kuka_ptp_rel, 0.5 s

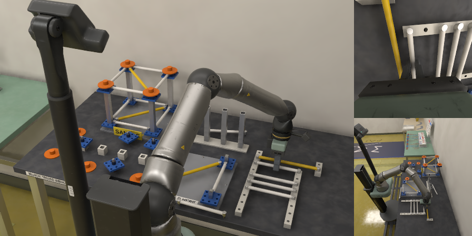R joints 1 55 -39 82 32 61 44, 561 -257 27, -13 0 -99, -99 0 13, 11. Torso joints 530. Base. Camera -717 -370 1032, 78 31 -54, 35 -93 -2

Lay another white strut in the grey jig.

PTP_REL {A1 -5.31, A2 -7.81, A3 -2.10, A4 9.00, A5 -2.34, A6 -0.91, A7 0.93}
GRIP(0.0)
